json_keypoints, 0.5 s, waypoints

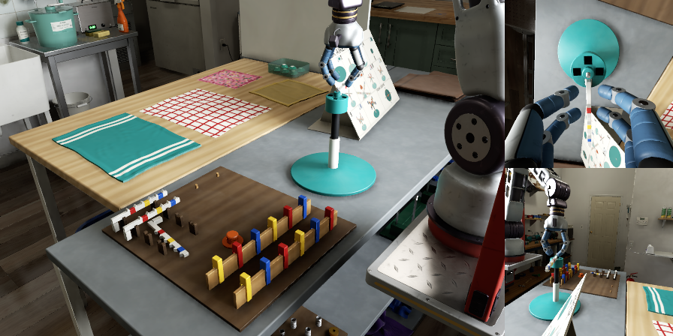R 667 -238 1132, 2 -8 -100, 96 28 0, 26, tips 18 -21 147, 18 20 147, -18 19 147, -18 -20 146. Base. Camera 78 735 1499, 60 -63 -49, -74 -67 -4
{"arm": {"points": [664.0, -228.7, 1251.7, 644.8, -244.7, 1132.2, 688.4, -231.9, 1132.1], "thumb": [18.3, -21.1, 146.6], "index": [18.4, 20.4, 146.5], "middle": [-18.4, 19.1, 146.6], "ring": [-18.4, -19.7, 146.3]}, "base": [0.0, 0.0, 0.000]}

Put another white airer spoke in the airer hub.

{"arm": {"points": [681.2, -173.0, 1357.4, 660.5, -187.2, 1237.4, 709.1, -175.0, 1238.0], "thumb": [18.3, -23.4, 146.3], "index": [18.4, 22.7, 146.4], "middle": [-18.4, 23.4, 146.6], "ring": [-18.4, -22.9, 146.3]}, "base": [0.0, -0.2, 0.000]}
